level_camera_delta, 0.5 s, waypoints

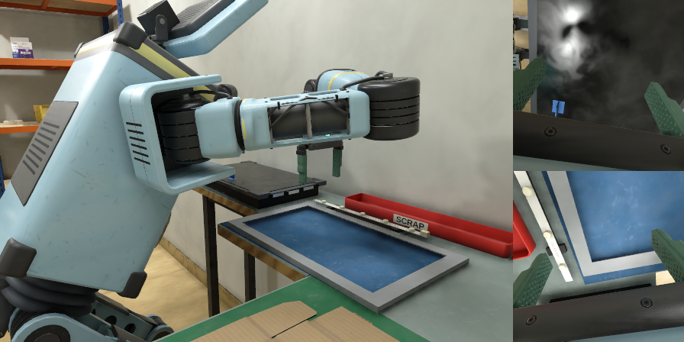R 161 214 899, 0 100 -1, -82 0 -57, 110. L -107 212 1291, 0 100 -1, 82 0 57, 110. Base. Camera 332, 0 22 98, 100 2 0

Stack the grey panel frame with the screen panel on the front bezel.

R452489643501500500500 L455491637500500500500 B500500500
